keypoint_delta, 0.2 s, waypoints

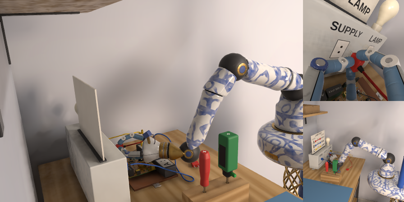R -138 412 886, -97 -1 23, 22 2 97, 14, tips 0 -7 140, 18 4 144, -19 4 144. Base. Camera 520, -2 26 97, 100 6 0

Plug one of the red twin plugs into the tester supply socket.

R500500500504502513497501487t500502499i467494479m532493480 B500500500
